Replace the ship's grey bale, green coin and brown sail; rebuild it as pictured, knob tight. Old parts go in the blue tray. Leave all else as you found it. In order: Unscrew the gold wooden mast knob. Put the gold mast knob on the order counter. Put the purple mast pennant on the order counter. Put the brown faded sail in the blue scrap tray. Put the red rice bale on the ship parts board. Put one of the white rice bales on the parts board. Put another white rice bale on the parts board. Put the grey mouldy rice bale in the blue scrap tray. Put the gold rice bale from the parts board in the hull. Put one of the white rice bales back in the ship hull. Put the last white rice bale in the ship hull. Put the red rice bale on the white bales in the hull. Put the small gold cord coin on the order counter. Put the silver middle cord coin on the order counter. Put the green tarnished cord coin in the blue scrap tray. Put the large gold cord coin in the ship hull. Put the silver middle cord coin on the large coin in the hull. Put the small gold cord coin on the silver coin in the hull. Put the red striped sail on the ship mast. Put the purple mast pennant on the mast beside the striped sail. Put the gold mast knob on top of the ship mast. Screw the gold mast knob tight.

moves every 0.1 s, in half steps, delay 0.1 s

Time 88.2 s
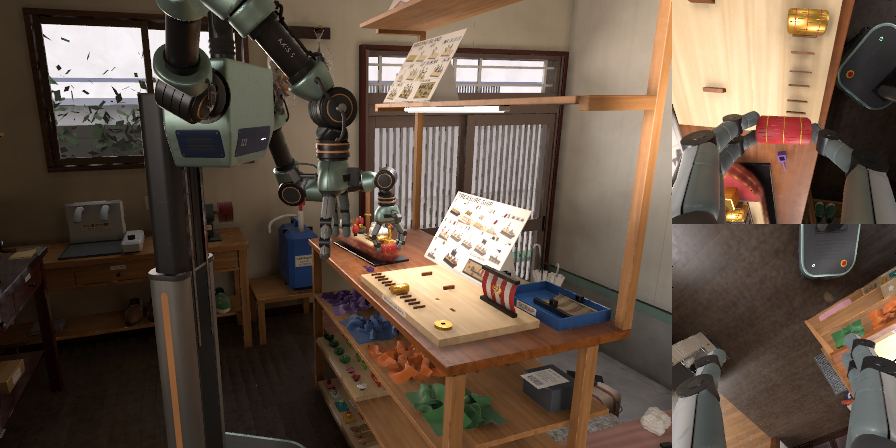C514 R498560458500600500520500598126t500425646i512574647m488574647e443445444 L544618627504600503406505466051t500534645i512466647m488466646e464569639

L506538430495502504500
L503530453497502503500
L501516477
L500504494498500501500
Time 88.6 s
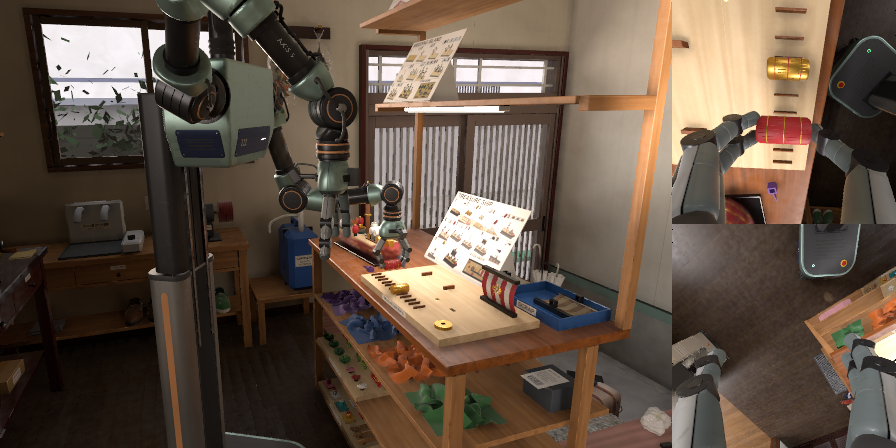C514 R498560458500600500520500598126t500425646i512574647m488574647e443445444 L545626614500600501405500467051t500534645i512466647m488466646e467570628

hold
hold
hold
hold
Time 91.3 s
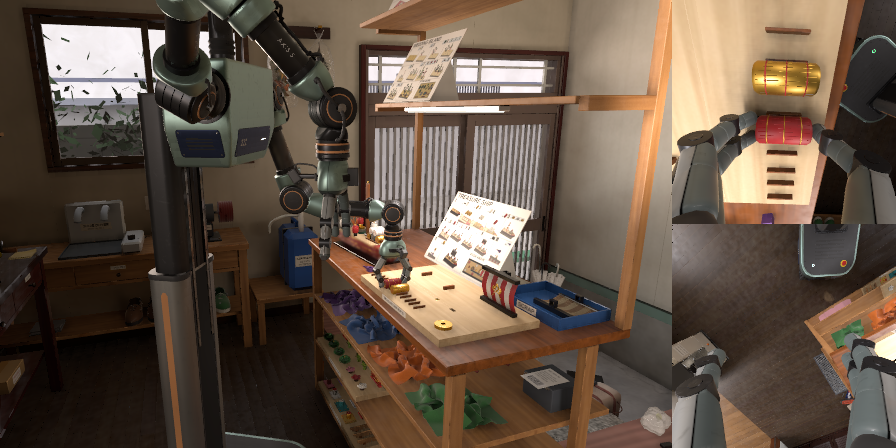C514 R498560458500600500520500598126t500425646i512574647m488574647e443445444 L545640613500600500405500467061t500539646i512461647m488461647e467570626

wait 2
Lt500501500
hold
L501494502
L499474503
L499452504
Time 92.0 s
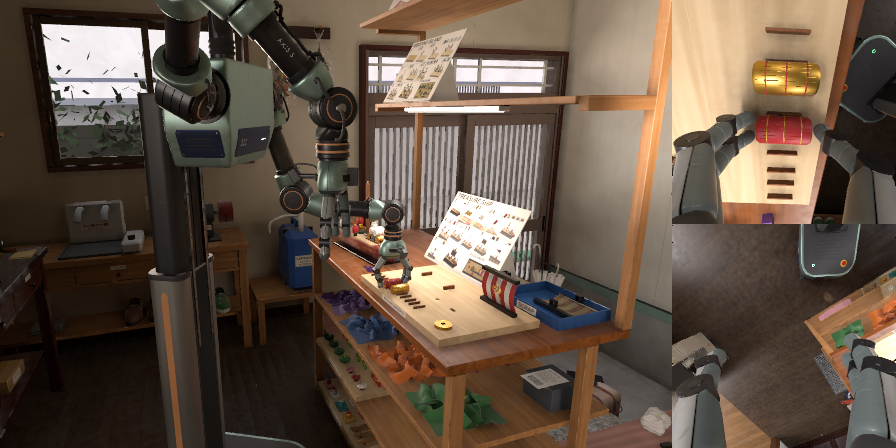C514 R498560458500600500520500598126t500425646i512574647m488574647e443445444 L545639613500600500405500467066t500542646i512459647m488459647e467570627

L499442522503500495500
L500440542506498494500
L500440568506496492500
L501436584506496492500
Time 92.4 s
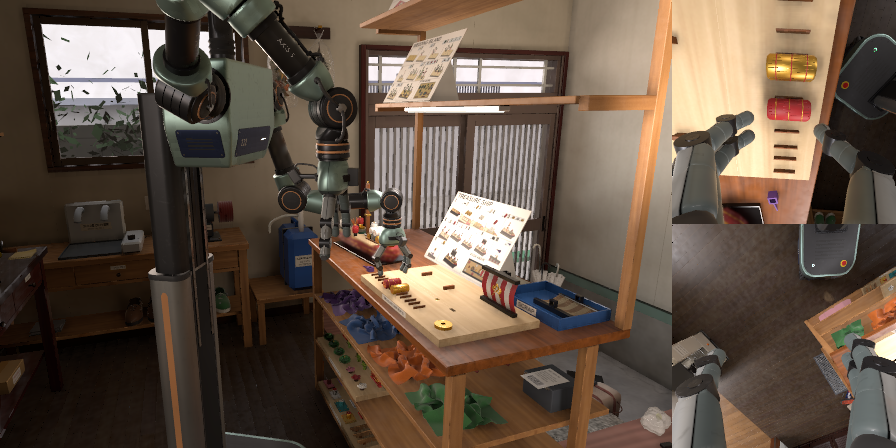C514 R498560458500600500520500598126t500425646i512574647m488574647e443445444 L545627619503600503406504466066t500542645i512459647m488459647e465570634

L500440593506498494500
L503442596506496494500
L502446599
L500450599503496497500
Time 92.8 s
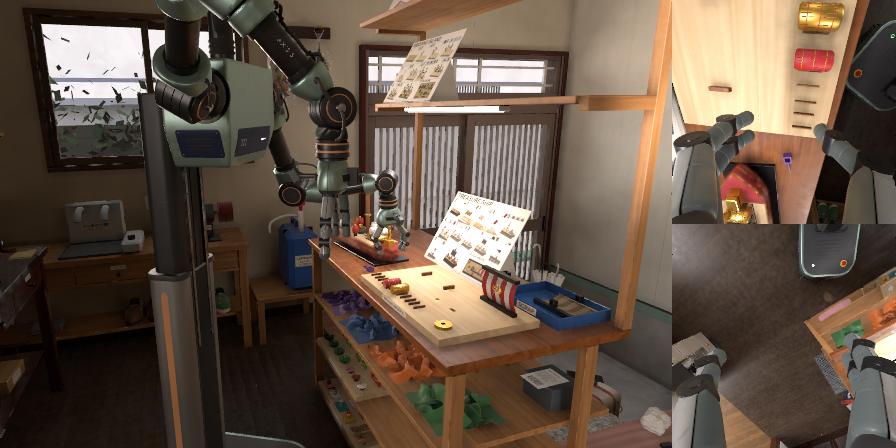C514 R498560458500600500520500598126t500425646i512574647m488574647e443445444 L546615639509599507407511464066t500542645i512459647m488459647e464564654

L499454604
L499460604499498498500
L498464608498496501500
L497470611
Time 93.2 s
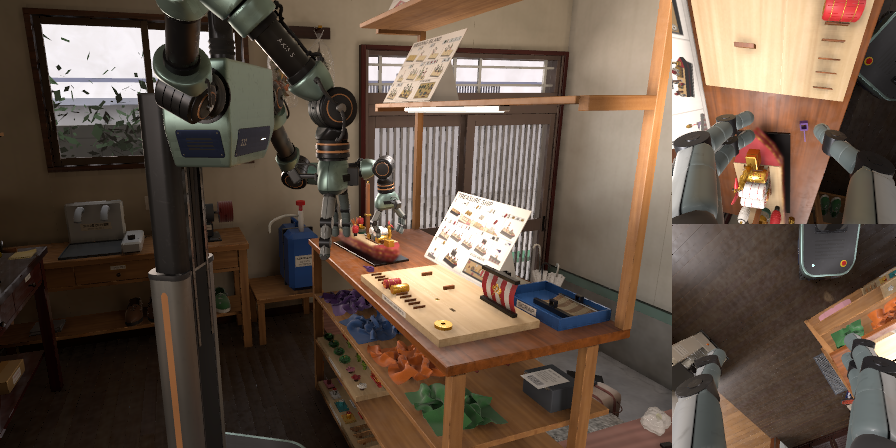C514 R498560458500600500520500598126t500425646i512574647m488574647e443445444 L547606660510599508408512463066t500542645i512459647m488459647e463549676

L495478609498496501500
L494484608497496503500
L493492610495496504500
L491500611496498506500
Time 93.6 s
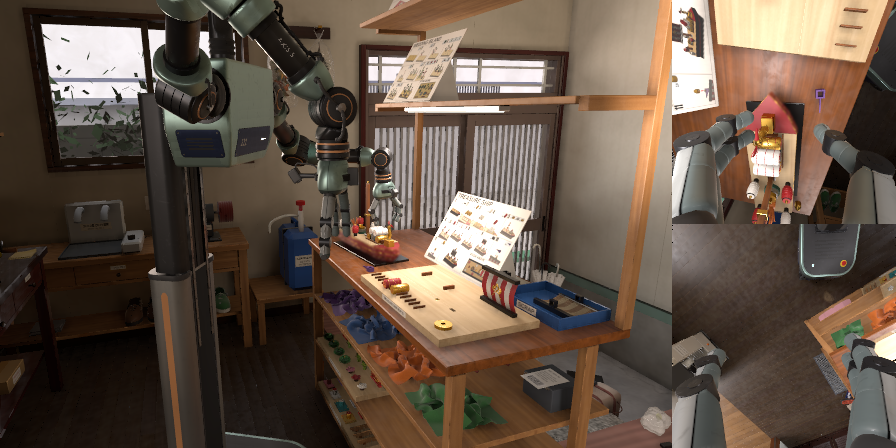C514 R498560458500600500520500598126t500425646i512574647m488574647e443445444 L546602684507600507409509460066t500542645i512459647m488459647e463533689

L490512607494498506500
L492524596494496506500
L492532570494496506500
L493534542496498506500
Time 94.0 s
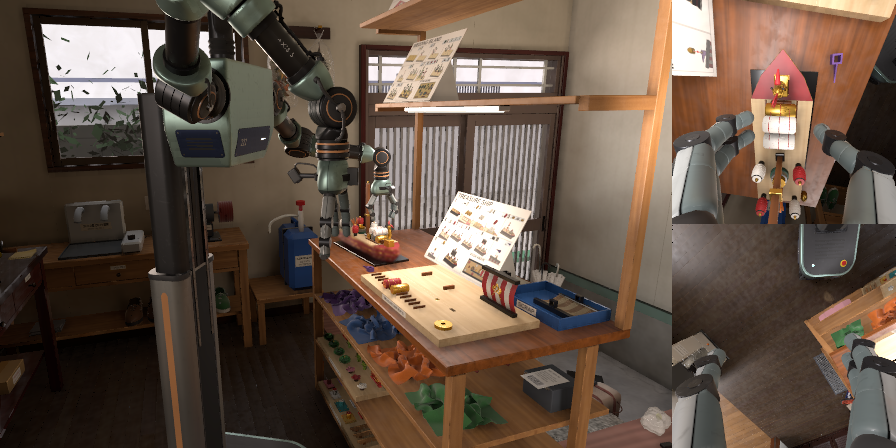C514 R498560458500600500520500598126t500425646i512574647m488574647e443445444 L545606705503600502410503457066t500542645i512459647m488459647e468532687

L495522516499500504500
L497508503501500502500
L497498497
hold
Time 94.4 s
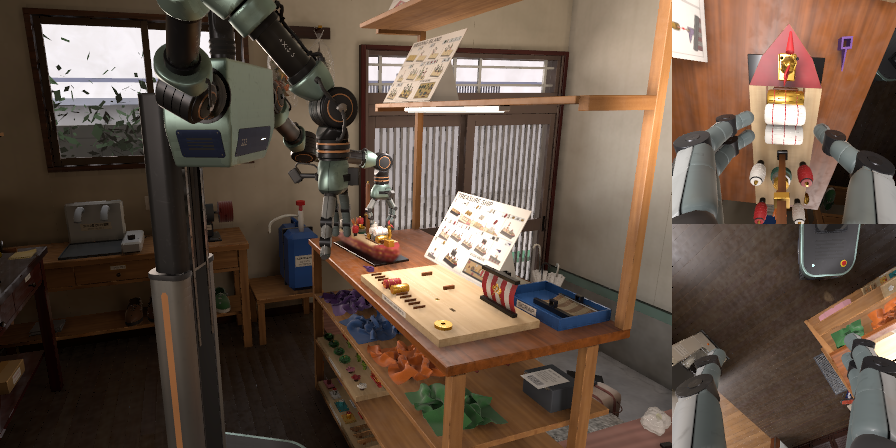C514 R498560458500600500520500598126t500425646i512574647m488574647e443445444 L545610709500600500410500457066t500542645i512459647m488459647e470535685

L497500499
L497520499
L497542497
L497550497
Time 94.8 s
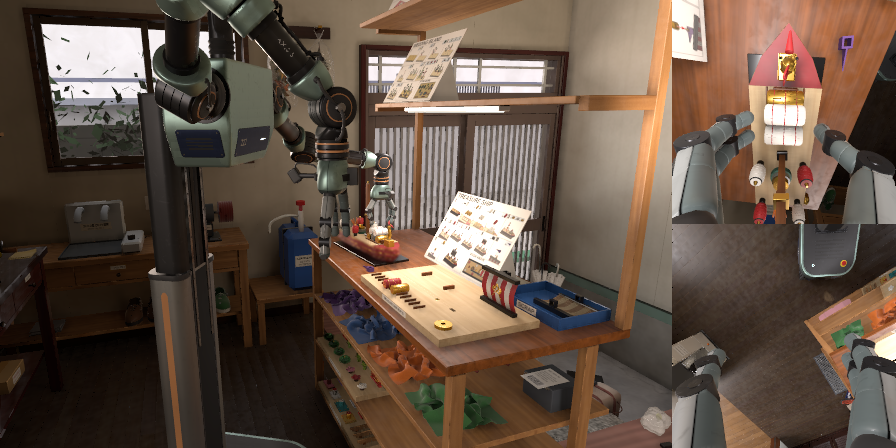C514 R498560458500600500520500598126t500425646i512574647m488574647e443445444 L544613708500600500410500457066t500542645i512459647m488459647e471537683

L497546497
L497526499502500499500
L497508499
hold
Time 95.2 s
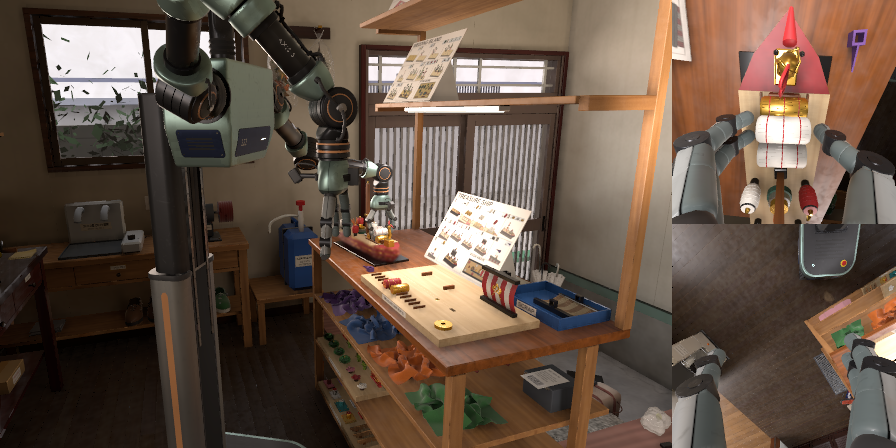C514 R498560458500600500520500598126t500425646i512574647m488574647e443445444 L544621708500600500410500457066t500542645i512459647m488459647e473540680

hold
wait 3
L497496499
hold
hold
